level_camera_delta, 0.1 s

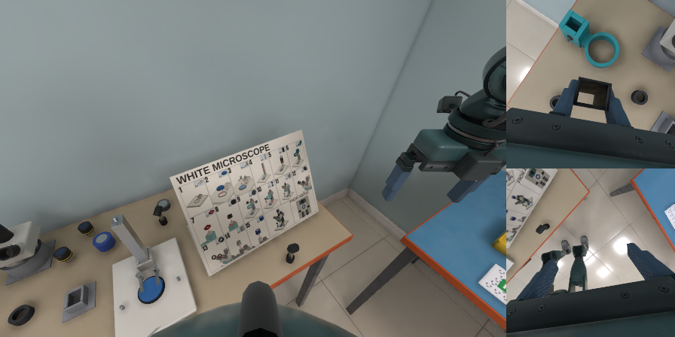R 305 281 249, -1 100 0, 100 1 -2, 110. L -649 461 28, -40 89 21, 63 10 77, 40. Base. Camera 611, 0 66 75, 100 0 0

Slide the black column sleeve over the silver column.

R500500500500500500500 L549477536492531489490
